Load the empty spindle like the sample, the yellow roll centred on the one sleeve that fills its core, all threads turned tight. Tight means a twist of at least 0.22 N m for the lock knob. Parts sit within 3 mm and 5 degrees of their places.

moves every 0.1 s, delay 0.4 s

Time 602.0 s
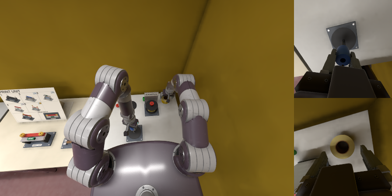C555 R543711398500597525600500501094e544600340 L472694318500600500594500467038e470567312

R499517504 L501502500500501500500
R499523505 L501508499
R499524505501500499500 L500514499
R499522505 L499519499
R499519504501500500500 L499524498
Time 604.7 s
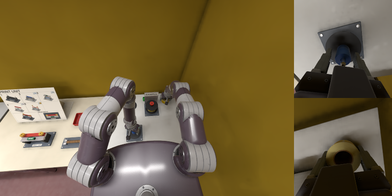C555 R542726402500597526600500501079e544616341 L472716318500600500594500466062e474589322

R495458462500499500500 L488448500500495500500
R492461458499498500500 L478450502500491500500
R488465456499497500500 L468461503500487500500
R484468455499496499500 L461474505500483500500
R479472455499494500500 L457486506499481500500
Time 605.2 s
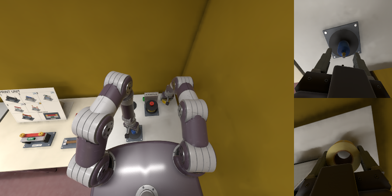C555 R542717396500596527600500501079e544601339 L472706318500600500594500466062e471576316

R475475454499493500500 L455493505499480500500
R471479454499491500500 L454497505500480500500
R467482454499489500500 L453499505500481500500
R463486456499488500500 L452501506500481500500
R459489458499486500500 L451502506500481501500
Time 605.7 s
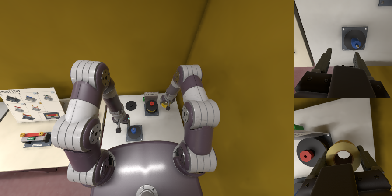C555 R536697373498596527600500507079e540577329 L456686321500600500600500490062e455559310

R457493460499484500500 L454501505500483501500
R455496462499482500500 L461500503500486501500
R453500463499481501500 L474500502501491501500
R453502465499481501500 L488500501
R452504468500481501500 L497499500500499501500
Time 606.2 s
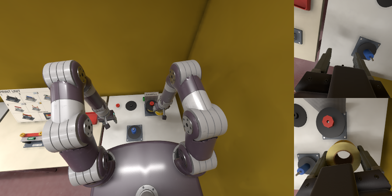C555 R521689351494596526597499526079e530566318 L433685324501600500597499524062e437560310

R452506470500480501500
R450508472499480501500
R450510473499481501500
R454510477500484501500
R464508482500488501500
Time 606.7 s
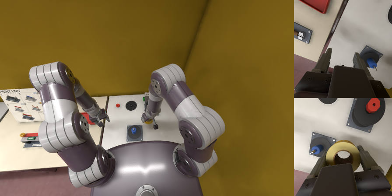C555 R498689334487597522583499555079e514565309 L422686326500600500593500537062e429561309

R477504488500493501500
R490501494500496501500 L502499499
hold
hold
hold
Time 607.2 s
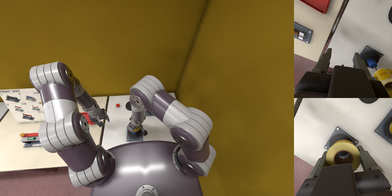C555 R475694322481597517564499577079e500570302 L422686326500600500593500537062e429561309

hold
hold
R501500499 L503499499
R502500499
hold
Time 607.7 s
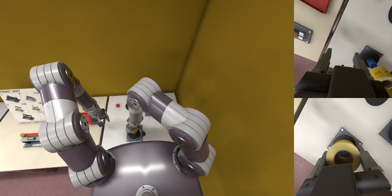C555 R472695320479596516561500579079e498571301 L422686326500600500593500537062e429561309

hold
hold
R501504498500501500500
R501511498
R501519498
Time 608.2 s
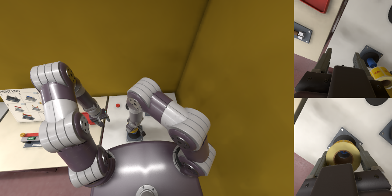C555 R472695320479596516561500579079e498571301 L422686326500600500593500537062e430561309

R501522499 L501499499
R501521499
R501518499
R501521500
R501527499
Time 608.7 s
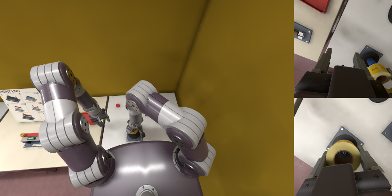C555 R472701320480597516562500578079e496575302 L422686326500600500593500537062e430561309

R501525499
R501519499
R501510499
hold
hold
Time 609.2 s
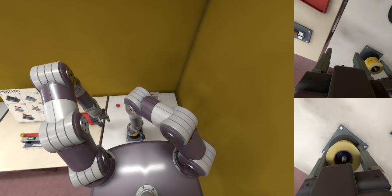C555 R472713320480597516562500578079e492587305 L422686326500600500593500537062e430561309

R501500499500500500515
hold
hold
hold
R501496499
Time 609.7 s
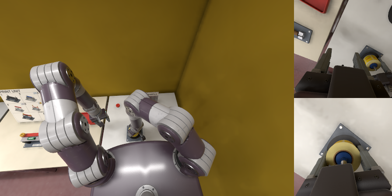C555 R472718320479596516562500578079e491592306 L422686326500600500593500537062e429561309

R501485499
R499473501
R492465510
R484464520501502501500
R479473533501504501500
R477486544501505501464
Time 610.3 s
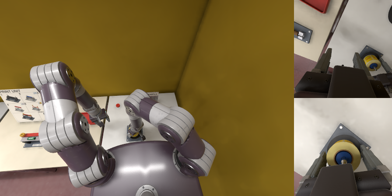C555 R472717320479597516562500578094e491590306 L422686326500600500593500537062e430561309

R480499550501506502500
R485506553502507502500e504523519 Le500500501
R492512553502508502500e505529521 Le500500502
R497515553502508501500
R500517553502508501500
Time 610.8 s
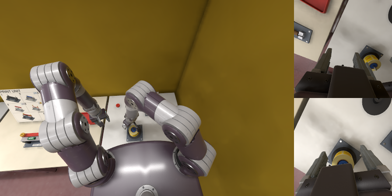C555 R463702333479596518566500576094e494581308 L422686326500600500593500537062e429561309

R502519553503508502500
R505521552503507502500
R507521549503507502500
R507518540502506501500
R507513529502505501500
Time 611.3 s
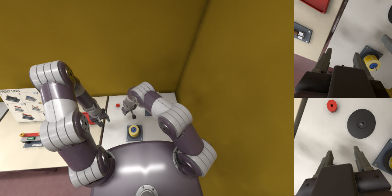C555 R458708360480595522575500566058e496595319 L422685326500600500593500537062e430560309

R505506515
hold
hold
hold
R499507502
